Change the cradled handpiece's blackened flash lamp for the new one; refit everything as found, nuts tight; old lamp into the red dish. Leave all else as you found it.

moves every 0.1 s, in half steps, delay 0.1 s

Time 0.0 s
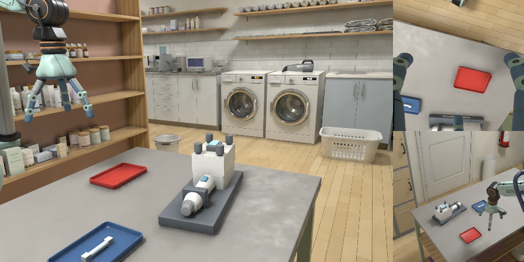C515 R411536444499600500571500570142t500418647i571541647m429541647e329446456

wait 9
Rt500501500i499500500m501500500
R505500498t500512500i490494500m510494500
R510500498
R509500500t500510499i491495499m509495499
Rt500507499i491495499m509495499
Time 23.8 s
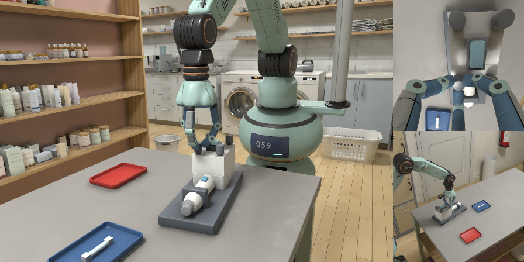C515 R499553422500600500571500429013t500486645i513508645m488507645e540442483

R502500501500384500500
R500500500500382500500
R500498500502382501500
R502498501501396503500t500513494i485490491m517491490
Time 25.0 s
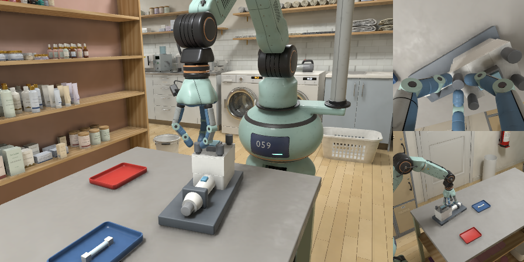C515 R499552423500600500600500505022t500480645i516510645m484509645e540442483

R500500500500618500500t500498501i502501501
R500500500498618499500
R500500500498618499500
R500500500500618500500
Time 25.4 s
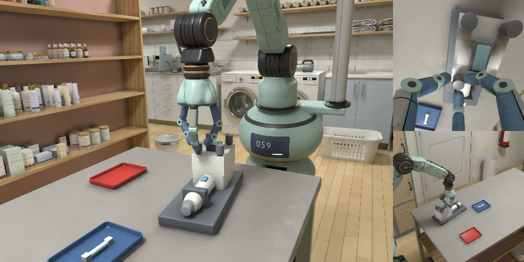C515 R499552422499600500567500425027t500478646i518511646m481511646e540442483

R500502500500618500500
R500500500498618499500
R500500500498618499500
R500500500498618499500
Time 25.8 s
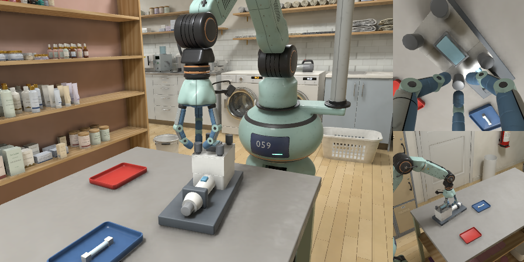C515 R499552423499600500483500401027t500478647i519511646m481511646e540442483

R500500500498618499500
R500500500500618500500
R500500500500618500500
R500500500498620499500
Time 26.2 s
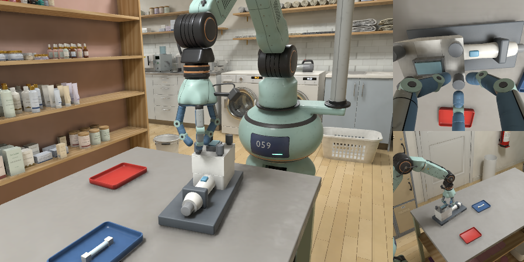C515 R499552423499600500413500451027t500478647i519511646m481511646e540442483

R500500500498618499500
R500500500498618499500
R500500500500618500500
R500500500500618500500
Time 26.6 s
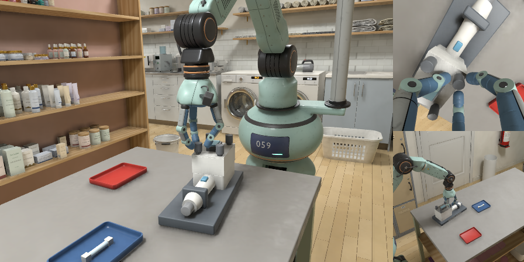C515 R499552422500600500407500538027t500478647i519511646m481511646e540442483

R500500500498618499500
R500500500498618499500
R500500500500618500500
R500500500500604500500t500505500i497498500m504498500
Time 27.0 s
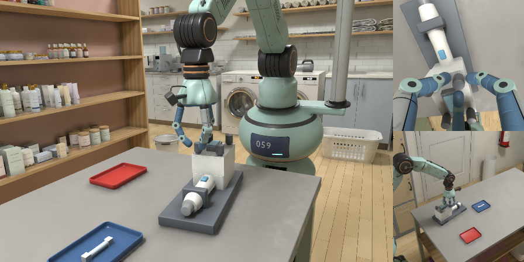C515 R499552423500600500471500596027t500478647i519511646m481511646e540442483

R500502500500580500500
R500504500500548500500t500505500i497498500m504498500
R500502500500522500500t500503500i496498500m503498500
Rt500503498i497498498m503498498
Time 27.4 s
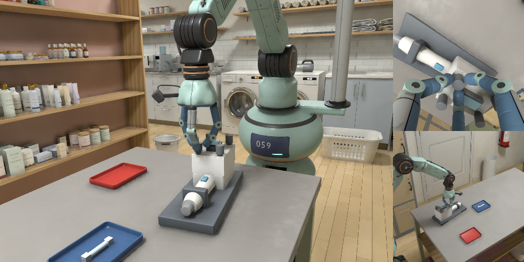C515 R499553423500600500531500595020t500483647i516509646m485509646e540442483

Rt500511494i487492492m514492492
Rt500520488i476486483m524486483
R500500500500486500500t500521488m524486483
R500498500500464500500t500517491i480489487m520488486
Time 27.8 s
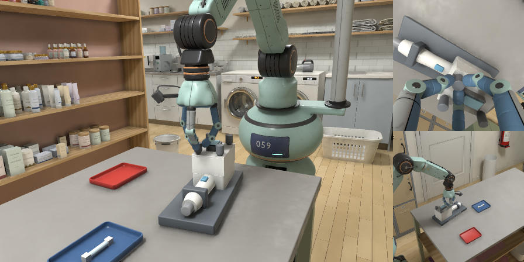C515 R499553422500600500534500594015t500485646i513508645m487507645e540442483

R500498500500436500500t500515492i483490489m518490488
R500498500500406500500t500509496i490493494m512494494
R500498500500388500500i490493495m511495494
R500498500502384501500t500510495i489492494m512494493
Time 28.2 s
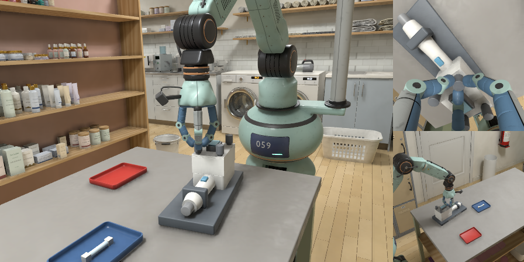C515 R499553422500600500487500599014t500485645i513508645m487507645e540442483

R500498500501382503500t500511495i488491493m514493492
R500500500500380500500t500512494i487491492
R500500500500382500500
R500498500500380500500t500511495i488491493
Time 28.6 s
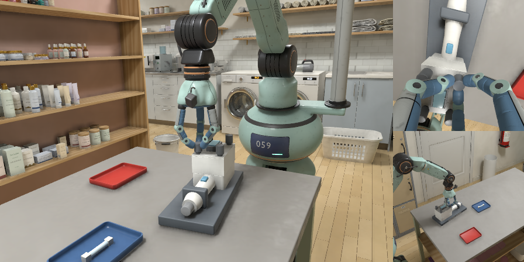C515 R499553423499600500415499553014t500485645i513508645m487507645e540442483

R500498500502380501500
R500500500502380501500
R500500500500382500500
R500500500500384500500
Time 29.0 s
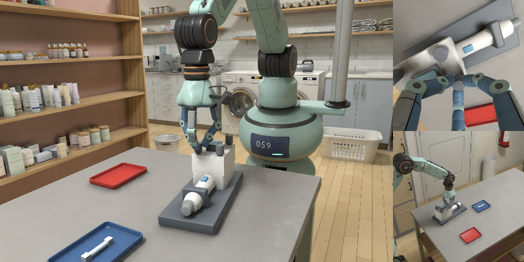C515 R499553423499600500406499466014t500485646i513508645m487507645e540442483

R500500500502382501500
R500500500502380501500
R500500500502380501500
R500500500502382501500
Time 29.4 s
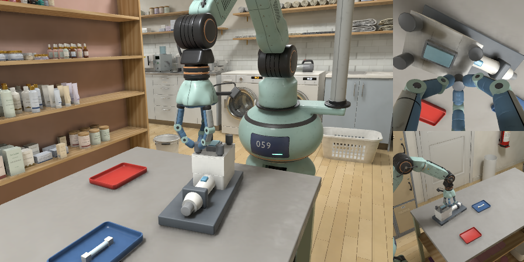C515 R499553423500600500468500405014t500485646i513508645m487507645e540442483

R500500500502382501500
R500500500500382500500
R500500500500380500500
R500500500502380501500
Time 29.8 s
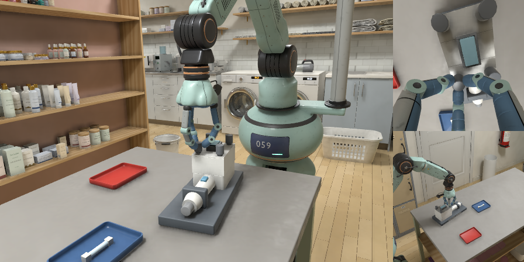C515 R499553422500600500553500415014t500485646i513508645m487507645e540442483

R502500501502382501500
R502500501500382500500
R500500500500380500500i489491493m514494493
R500500500502382501500
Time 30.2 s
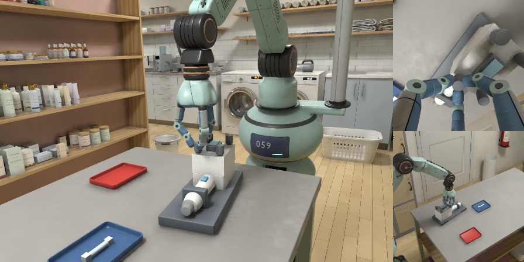C515 R499553422500600500599500490014t500485646i513508645m487507645e540442483

R500500500502398501500t500505498i494495497m507497497
R500498500500422500500t500499500i499500500m500499500
R499496502t500498500i502501500m498501500
R499498502500514500500t500496500i503502500m497502500
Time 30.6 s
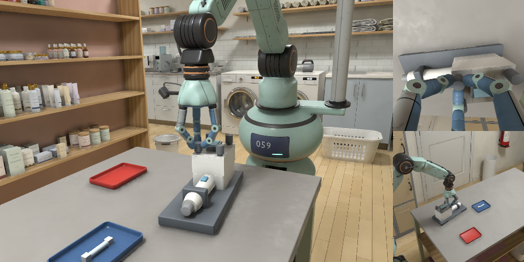C515 R499552422500600501580500560015t500484646i514508645m486507646e540442483

R500500500500560500500m498502499
R500500500498594499500
R500500500498612499500t500498500i502501500m498501500
R500500500500618500500t500498500i502501501m498502501
